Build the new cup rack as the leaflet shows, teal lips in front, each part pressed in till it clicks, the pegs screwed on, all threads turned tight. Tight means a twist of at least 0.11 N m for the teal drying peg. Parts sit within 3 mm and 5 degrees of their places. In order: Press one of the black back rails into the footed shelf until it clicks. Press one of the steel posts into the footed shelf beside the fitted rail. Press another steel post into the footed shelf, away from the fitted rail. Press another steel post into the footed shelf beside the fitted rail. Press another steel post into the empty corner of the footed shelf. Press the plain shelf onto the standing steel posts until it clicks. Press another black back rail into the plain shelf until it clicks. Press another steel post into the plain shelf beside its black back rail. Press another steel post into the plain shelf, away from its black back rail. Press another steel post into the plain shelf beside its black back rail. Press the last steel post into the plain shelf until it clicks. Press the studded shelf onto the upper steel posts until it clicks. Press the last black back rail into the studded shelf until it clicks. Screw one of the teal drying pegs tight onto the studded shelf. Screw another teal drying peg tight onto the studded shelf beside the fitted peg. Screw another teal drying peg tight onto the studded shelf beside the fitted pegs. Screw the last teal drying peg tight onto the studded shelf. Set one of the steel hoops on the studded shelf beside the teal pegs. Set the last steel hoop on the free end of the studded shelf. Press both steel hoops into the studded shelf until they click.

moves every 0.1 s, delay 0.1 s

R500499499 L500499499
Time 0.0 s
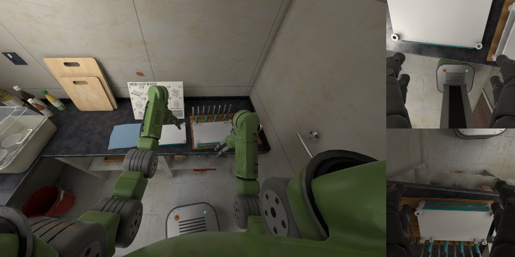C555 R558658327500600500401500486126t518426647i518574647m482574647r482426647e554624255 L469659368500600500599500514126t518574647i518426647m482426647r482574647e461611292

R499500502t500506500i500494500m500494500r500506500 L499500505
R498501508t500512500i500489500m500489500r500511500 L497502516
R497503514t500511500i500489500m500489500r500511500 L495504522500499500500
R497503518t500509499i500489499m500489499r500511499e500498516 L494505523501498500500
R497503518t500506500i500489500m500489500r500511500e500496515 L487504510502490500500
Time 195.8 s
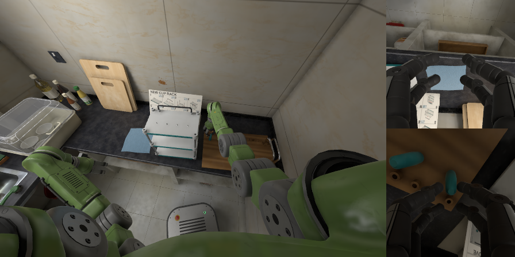C555 R541702386500600499408500461017t519484646i518516647m482515647r482482647e548616313 L386662307502597522401500512032t518524646i518476647m482476646r482524646e443623247

Rt500505500i500495500r500505500
Rt500499500i500499499r500505500
Rt500502499i500495498m500497499r500502499
Rt500506497i500489495m500492496r500506497
Rt500512496i500484494m500487494r500511495
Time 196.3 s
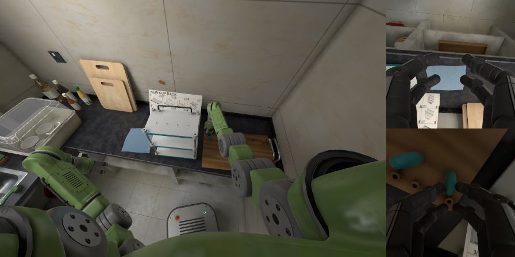C555 R541702386500600499408500461013t519485647i518514647m482510647r482489646e548616313 L386662307502597522401500512032t518524646i518476647m482476646r482524646e443623247

Rt500512495i500484493m500487494r500511495
Rm500491496
R500498499t500510496i500485494
R500494499t500509496i500486494m500494497r500506497
R500488499t500509497i500487495r500506498
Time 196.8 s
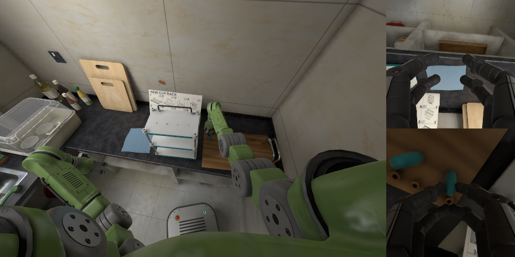C555 R541701386500600499408500461011t519487646i518513647m482504644r482492644e548616313 L386662307502597522401500512032t518524646i518476647m482476646r482524646e443623247

R501483499500499500500t500508497m500495498r500505498
R501477498500496500500i500488495
R500465500500484500500i500488496m500496498r500505498
R498455500500472500500r500504498
R496445503500463500500t500508497i500489496
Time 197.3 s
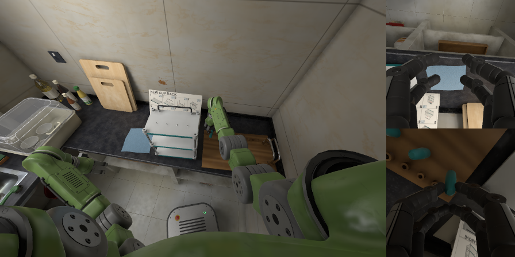C555 R541689386500600500415500447011t519486647i518513647m482504644r482492644e548616310 L386662307502597522401500512032t518524646i518476647m482476646r482524646e443623247

R493442504499459500500
R490439506499458500500
R487440507499458500500
R483441508499458500500
R481442508499458500500
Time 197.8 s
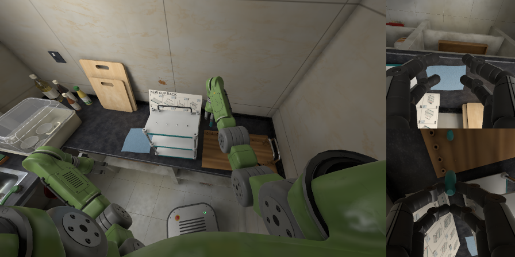C555 R536659389501600500471500404011t519486647i518513647m482504644r482492644e546605312 L386662307502597522401500512032t518524646i518476647m482476646r482524646e443623247

R478443508500458500500
R475444508500458500500
R471446507500459500500e484461516
R468448505500459500500e482466515
R464451501500459500500e480467511 Le499501501
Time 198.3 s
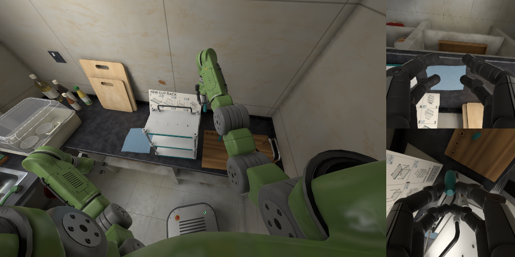C555 R523630394501600500544500410011t519486647i518513647m482504644r482492644e539583319 L386662307502597522401499512032t518524646i518476647m482476646r482524646e443623247

R461453498500459500500e478466508 Le499501501
R457459492500460500500e476471504 Le499502501
R453464486500460501500e475476500 Le499502501
R451473478500460501500e474483494 Le499502501
R450481471500460500500e474491488
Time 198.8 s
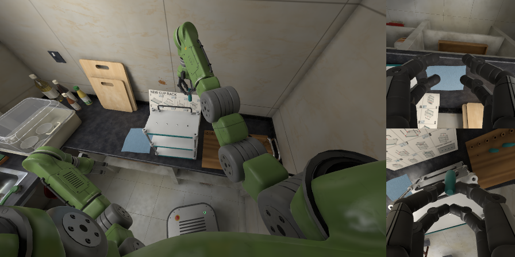C555 R500609391500600500593500463011t519486647i518513647m482504644r482492644e528568322 L386662307502597522401500512032t518524646i518476647m482476646r482524646e443624247

R451492465500460500500e475502484
R452502462500460501500e477507481
R456513461499460501500e480511479
R459520461500461500500
R462526464500463500500
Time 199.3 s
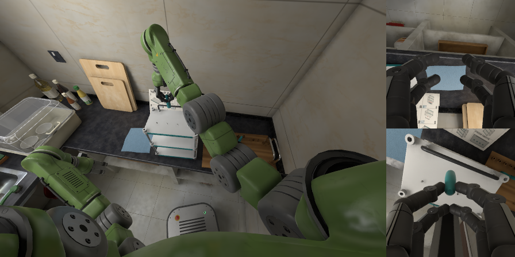C555 R474609374500600501594500534011t519486647i518513647m482504644r482492644e516568313 L386662307502597522401500512032t518524646i518476647m482476646r482524646e443624247

R466528469500466500500
R475524477499474501500
R484518485499482501500
R493509493500491501500
hold
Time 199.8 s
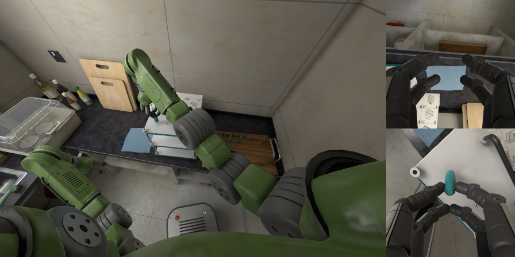C555 R460621362500600500568500573011t519486647i518513647m482504644r482492644e509575305 L387662307502597522401500512032t518524646i518476647m482476646r482524646e443624247

hold
hold
R502499498500500500500
R502499499500499500500
R502500500500492500500
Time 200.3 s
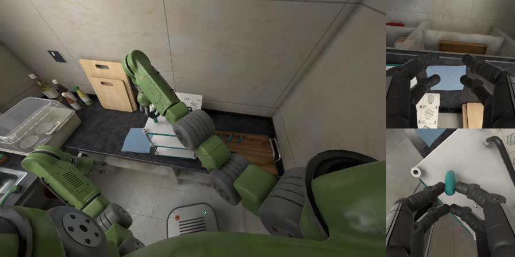C555 R459621362500600501567500574011t519486647i518513647m482504644r482492644e509576304 L386662307502597522401500512032t518524646i518476647m482476646r482524646e443624247

R503502502499485500500
R504503502499482500500
R504503502500484501500
R503504501500491501500e500508502 Le500496500
R502505500
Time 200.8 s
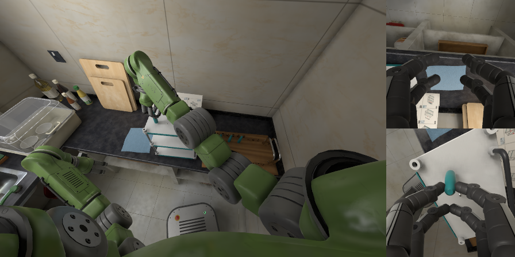C555 R460623363499600499547501588011t519486647i518513647m482504644r482492644e509575305 L387662307502597522401500512032t518524646i518476647m482476646r482524646e443624247

R502505499
R501505498
hold
hold
R502501499500499500500
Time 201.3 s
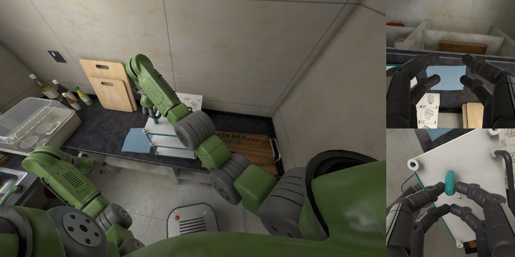C555 R460625363499600500547501589011t518486647i518513647m482504644r482492644e509579305 L386662307502597523401500512032t518524646i518476647m482476646r482524646e443623247

hold
R502501499500500500500
R502501498500503500500t500509496i500487495m500494498r500506498
R500500497500517500500t500514494i500481492m500488494r500512495
R499500495500533500500i500480491m500487494r500513494
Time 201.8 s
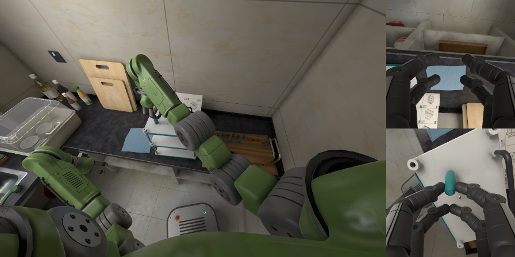C555 R460625363499600500549501587011t518487646i518513647m482504644r482492644e509579305 L386662307502597523401500512032t518524646i518476647m482476646r482524646e443623247

R497500494500546500500t500515493i500479490m500487493r500514493
R496500494500554500500i500479491r500513494
R494500495500558500500
R493499496500559500500
R493499498499559500500
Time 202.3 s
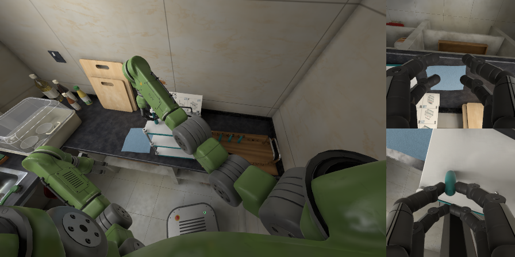C555 R457625361499600501599501516010t518487646i518513647m482503644r482492644e507584305 L387662307502597523401500512032t518524646i518476647m482476646r482524646e443623247

R494500500500558500500
R494500501500558500500e493500505
R494499502500558500500e493496504
R496500504500559500500
R497500505500559500500
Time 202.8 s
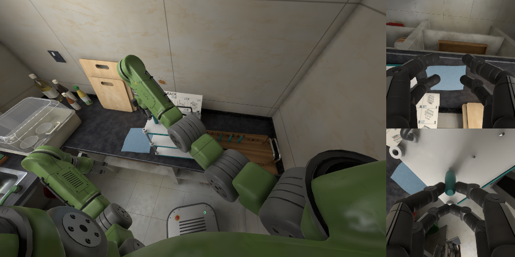C555 R453624363500600501563500423010t518487646i518513647m482503644r482492644e503584307 L387662307502597522401500512032t518524646i518476647m482476646r482524646e443623247

R498499506500559501500
R500499506501558501500
R502499506501558500500
R503500506500559500500
R505500506500559500500
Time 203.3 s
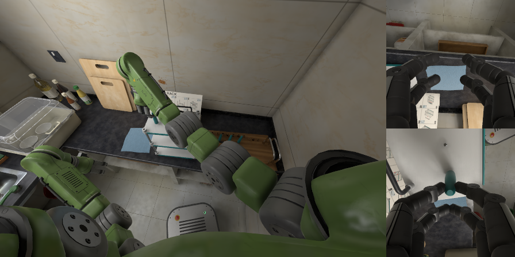C555 R452624366501600501464501407010t518487646i518513647m482503644r482492644e501585310 L386661307502597522401500512032t518524646i518476647m482476646r482524646e443623247

R507499505500559500500
R508500504500558500500
R509500502501558501500
R510499501501559500500
R510500499500559500500
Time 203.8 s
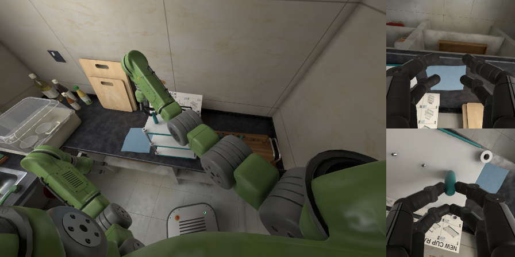C555 R455624369501600500401501485010t518487646i518512647m482503644r482492644e502585313 L386661307502597523401500512032t518524646i518476647m482476646r482524646e443623247

R510500497500558500500
R509500496500558500500
R508500494500559500500
R508500493500559500500
R507500491500558500500
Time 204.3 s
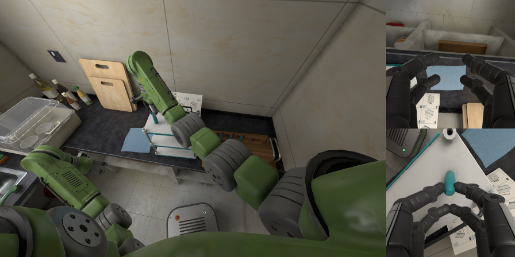C555 R459624368500600499438501578010t518486646i518512647m482503644r482492644e504589313 L386661307502597523401500512032t518524646i518476647m482476646r482524646e443623247

R505500491500557499500
R503500491500552499500
R502500492500543500500
R502500494500525500500
R502500497500510500500
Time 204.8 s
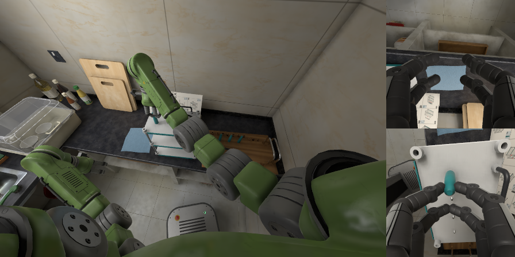C555 R460624365499600499522501598010t518486646i518512647m482503644r482492644e507590309 L386661307502597522401500512032t518524646i518476647m482476646r482524646e443623247

hold
hold
R502500498500498500500t500511495i500485493m500490495r500510495
R502499499500495500500t500504499i500495499m500497499r500503499
R502498501500482500500t500499500i500501500m500501500r500499500
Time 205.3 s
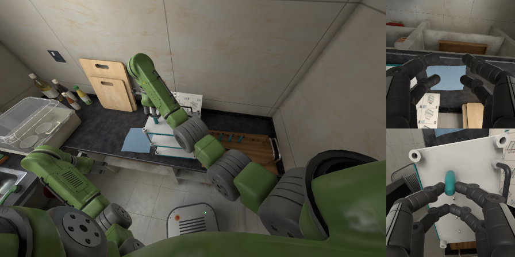C555 R460624364499600500524501597010t518487646i518513647m482504644r482492644e507590309 L387661307502597522401500512032t518524646i518476647m482476646r482524646e443623247

R503496504500467500500t500498500m500501500r500499500
R502495506500454500500t500498500i500501500m500502500r500498500e501482503 Le499501501
R500494507501446500500t500498500i500501500m500502500r500498500
R498494506501442501500t500496500i500504500m500504500r500496500
R497495505500441501500r500497500
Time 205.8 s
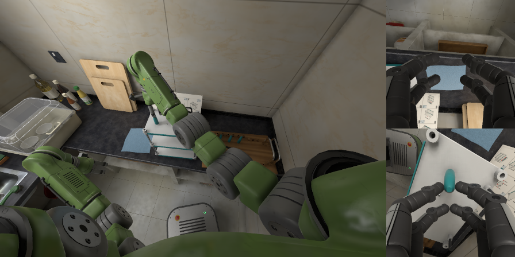C555 R460624367500600499454500589016t518483647i518515648m482506644r482490645e507585310 L387662307502597522401500512032t518524646i518476647m482476646r482524646e443624247

R496495504500441501500t500499500i500504499m500508501r500496501
R494496503501442500500m500508502r500496502
R493497501501442500500m500508502r500495502
R493498499501442500500i500500499
R493499497500442500500i500499500
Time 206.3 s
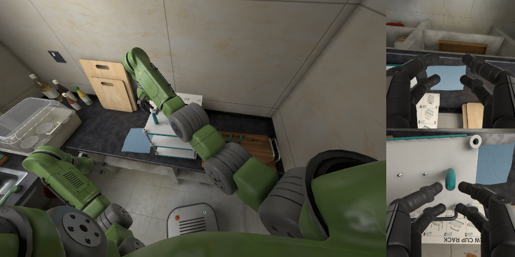C555 R457622370500600499400500504022t518481647i518519647m482516646r482484646e505576311 L387662307502597522401500512032t518524646i518476647m482476646r482524646e443624247

R494498496500441501500m500502500e495491500
R494498494500441501500r500499500e496497499
R495499493500442500500m500501500e496500498
R496499492500442500500e496501497
R498499491500442500500e499501495
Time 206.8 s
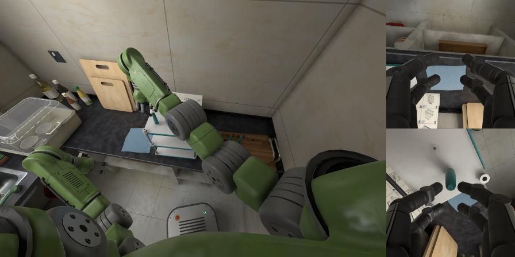C555 R453622368500600499447500415021t518481647i518518647m482518646r482482647e503572310 L387662307502597522401500512032t518524646i518476647m482476646r482524646e443624247

R500499490500441501500e500502494 Le499500501
R502499489500441501500e501504494
R504500489500441500500e502506494
R505499490500441500500
R507499492500441500500e504504495
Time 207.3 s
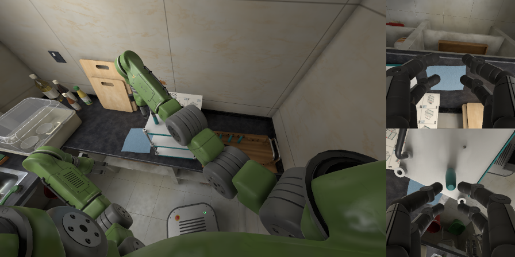C555 R452622363500600500548500412021t518481647i518518647m482518646r482482647e503575307 L387663307502597522401500512032t518524646i518476647m482476646r482524646e443624247

R508499493500441500500e504506496
R509499494500442500500e505505496
R510498496500442500500e506502497
R511501498500441500500e506504499
R511502499500441500500e505504500
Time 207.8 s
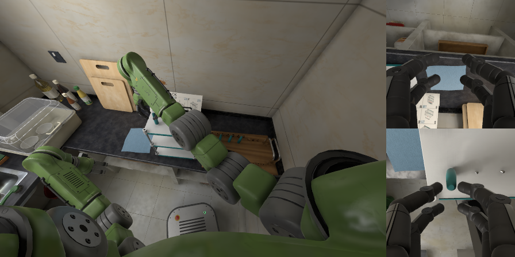C555 R456622361500600500600500498021t518481647i518518647m482518646r482482647e506577305 L387663307502597522401500512032t518524646i518476647m482476646r482524646e443624247

R510504501500441500500
R509504503500442500500e504502502
R508504504500448500500e503502504
R506504504500457500500
R504501502500475500500
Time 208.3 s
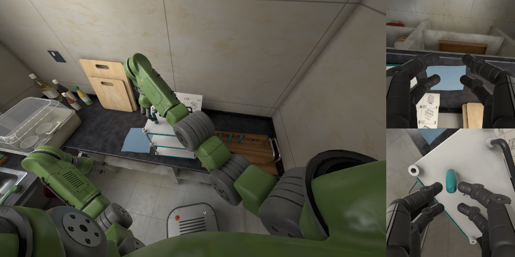C555 R460624363500600500556500583021t518481647i518518647m482518646r482482647e509578304 L386662307502597523401500512032t518524646i518476647m482476646r482524646e443624247

R502500500500491500500
R502499499
hold
hold
hold
hold
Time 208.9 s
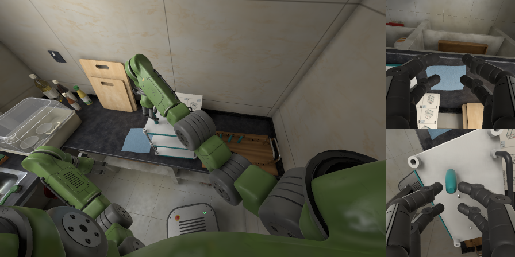C555 R460625363500600500543500590021t518481647i518518647m482518646r482482647e509577305 L387662307502597522401500512032t518524646i518476647m482476646r482524646e443624247

R502499499
R503499498
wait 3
R501499499t500505500i500495500m500496500r500505500
R501499499500501500500
R501499499500502500500t500505500i500495500m500496500r500505500
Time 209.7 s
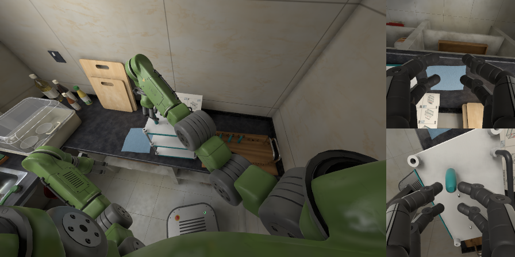C555 R461624363500600500543500590019t518482647i518517647m482518646r482482647e509577304 L387662307502597522401500512032t518524646i518476647m482476646r482524646e443624247

R502499498500502500500t500504500i500500499m500496500r500504500
R502499498500502500500t500503499i500495498m500497499r500504499
R501499498500506500500t500508496i500487495m500490496r500510495
R500499497500519500500t500512494i500480492m500484493r500516492
R498499495500533500500t500513494i500479491m500485493r500515492
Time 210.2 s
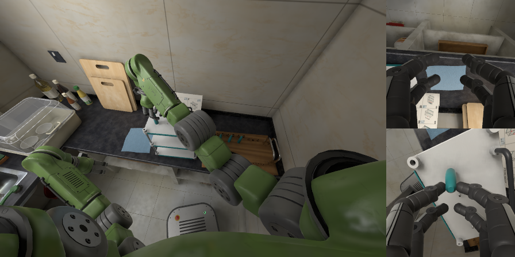C555 R461624363500600500548500588012t518487647i518515646m482511645r482490645e509577305 L387662307502597522401500512032t518524646i518476647m482476646r482524646e443624247

R496499494500546500500t500514494m500488494r500512495
R494499494501554500500m500489495
R493499496501557500500
R493499498500558501500
R493499500500558501500
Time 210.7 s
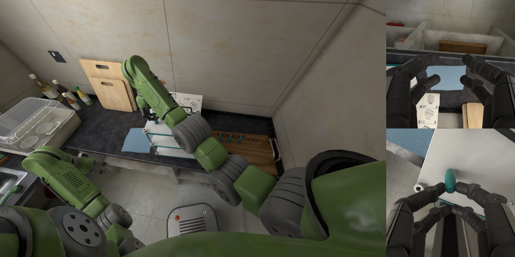C555 R457625361501600500597499525010t518487646i518513646m482506644r482495643e507582305 L386662307502597523401500512032t518524646i518476647m482476646r482524646e443624247

R493499502500558500500
R494499504500559500500 Le500495500
R495499505501559500500
R497499506501558500500
R499499507500558500500
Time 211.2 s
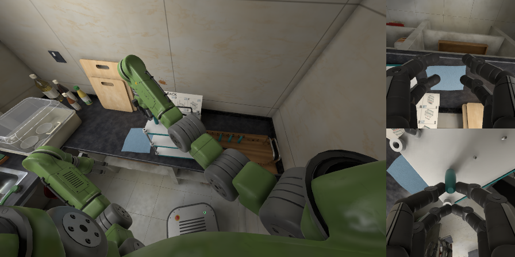C555 R453625362500600500570500429010t518488646i518513646m482507644r482495643e503586308 L387662307502597523401500512032t518524646i518476647m482476646r482524646e444623247

R501499508500558500500
R503499508500559500500
R505499508500559500500
R507499507500558500500
R509499506500558500500
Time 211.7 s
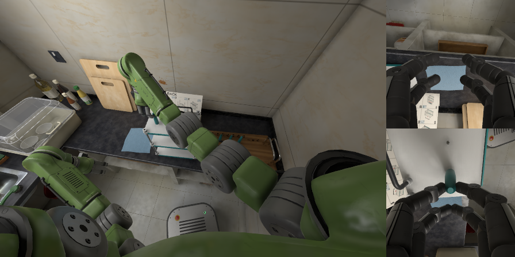C555 R452625366500600499473499404010t518487646i518513646m482507644r482495643e502586311 L387662307502597522401500512032t518524646i518476647m482476646r482524646e444623247

R510499505500558500500
R511499503500558499500
R512499501500559499500
R513499499500559500500
R512499497500558500500
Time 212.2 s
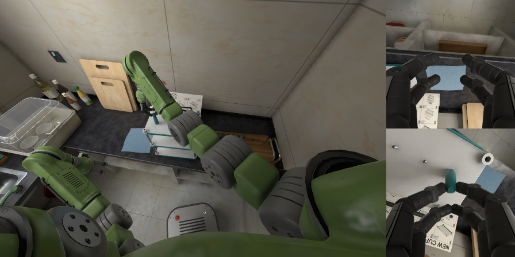C555 R456625369500600500403500475010t518488646i518514646m482507644r482495643e503587313 L387662307502597522401500512032t518524646i518476647m482476646r482524646e444623247

R512499495500558500500
R511499493500558500500
R509499492500558500500
R508499490500558500500
R506499489500558500500
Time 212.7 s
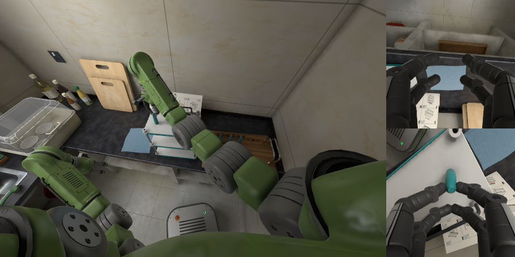C555 R460625368499600500430499572010t518488646i518514646m482507644r482495643e506591312 L387662307502597522401500512032t518524646i518476647m482476646r482524646e444623247

R504499489499557500500
R502499490499551500500
R501499491500542500500
R501499494500525500500
R501499497500510500500
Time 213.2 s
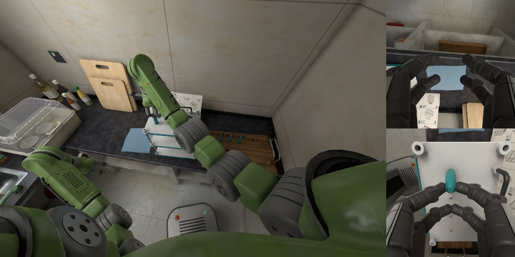C555 R461625364500600500516500599010t518488646i518514646m482507644r482495643e507591308 L386662307502597522401500512032t518524646i518476647m482476646r482524646e443623247

Ri499480491
R502499498i499480491
Ri499480491
Ri499480491
Rt500510496i499485494m500491496r500508496
Rt500503499i500495499m500497499r500503499
R502498499500496500500t500499500i500501500m500501500r500499500
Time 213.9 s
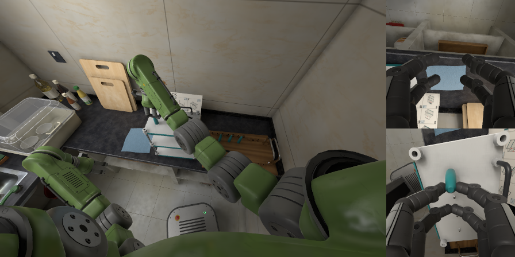C555 R461625364500600500525500597010t518488646i518514646m482507644r482495643e507591308 L386662307502597522401500512032t518524646i518476647m482476646r482524646e443623247

R502497501500482500500t500499500i500501500m500501500r500499500
R502496504500467500500t500498500i500501500m500502500r500498500
R502495506500454500500t500498500i500501500m500502500r500498500
R501495507500446500500t500496500i500503499m500503500r500496500
R499495507500442500500m500503500r500497500
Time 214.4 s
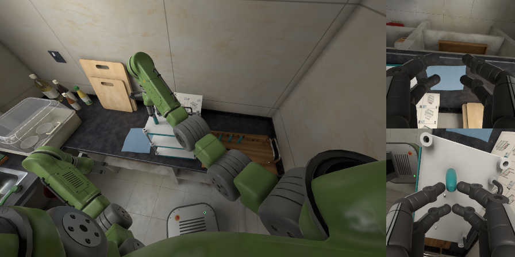C555 R461624366500600500473500596016t518485647i518517647m482509644r482493644e507587309 L387662307502597522401500512032t518524646i518476647m482476646r482524646e443623247

R496495506500441501500t500498500
R495496504500442501500i500500501m500504501r500495501
R494497503500442500500t500499500i500499500m500505502r500493502
R493497502500441500500i500499500m500505502r500493502
R493498500500441500500m500504502r500495502
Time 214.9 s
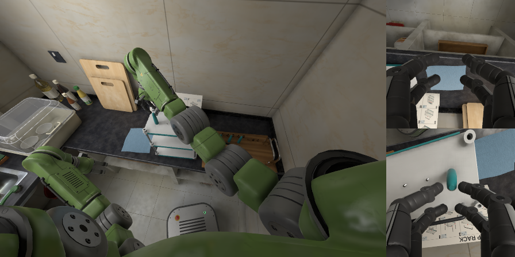C555 R458622369500600499403500525021t518482647i518519647m482515645r482486645e506579311 L387662307502597523401500512032t518524646i518476647m482476646r482524646e443623247

R494499498500442501500m500503501
R494499496500442501500r500498501
R494499494501441501500e496494499
R495499492501441500500e496500498
R496499491500442500500e497501498
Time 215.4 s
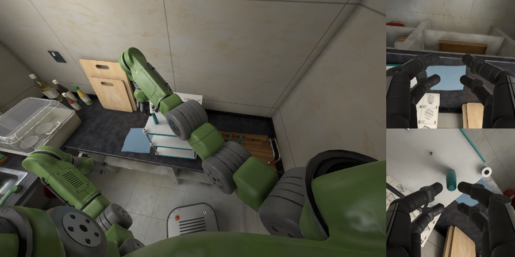C555 R454622368500600500431500428021t518482647i518518646m482518647r482482647e504572311 L387662307502597522401500512032t518524646i518476647m482476646r482524646e444623247

R498499491500442500500e498502497
R500499490500441500500e500504496
R502500489500441500500e501502494 Le499501501
R504499490500441500500e502503495
R505499491500442500500e503505496
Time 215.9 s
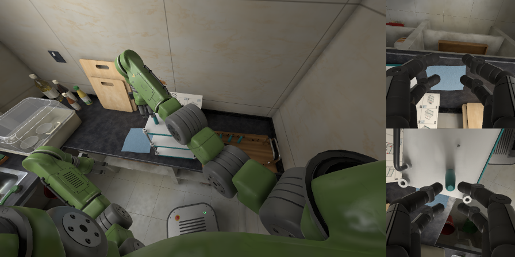C555 R452622364500600500529500404021t518482647i518518646m482518647r482482647e503574308 L387662307502597522401500512032t518524646i518476647m482476646r482524646e444623247

R507499491500442500500e504506496
R508499492500441500500e505503495 Le499500501
R509499494500441500500e505504497
R510500496499441500500e505503498
R511501498499441500500
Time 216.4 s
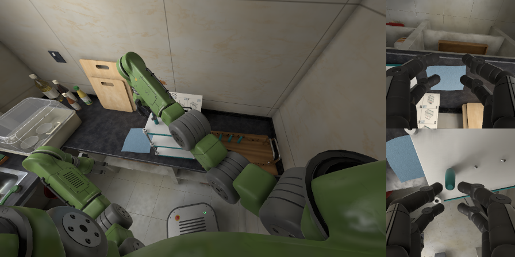C555 R455622361500600500597500477021t518482647i518518646m482518647r482482647e506577305 L387662307502597522401500512032t518524646i518476647m482476646r482524646e443624247

R511502500500441500500e506502499
R510504501500441500500e504507501
R509504503500442500500e504503502
R508504504500448500500e503499503
R506504504500457500500e502501504
